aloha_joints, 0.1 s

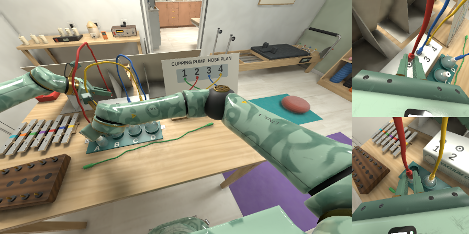R joints 91 -5 -92 86 -156 61 38, 522 225 143, 48 60 -64, 78 -63 -1, 13. L joints 100 39 -98 60 -57 52 -74, 717 200 162, 40 -67 -63, -86 -51 0, 13. Torso joints 239. Base. Camera 186 -17 511, 65 -15 -75, -22 -97 0
[1.737, 0.674, -1.716, 1.042, -1.001, 0.911, -1.291, 0.12, 1.581, -0.079, -1.606, 1.502, -2.723, 1.069, 0.657, 0.12, 0.239, 0.000, 0.000, 0.000]

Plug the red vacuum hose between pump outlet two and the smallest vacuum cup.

[1.728, 0.653, -1.714, 1.027, -1.002, 0.901, -1.284, 0.00, 1.561, -0.151, -1.601, 1.367, -2.697, 1.015, 0.617, 0.00, 0.239, 0.000, 0.000, 0.000]
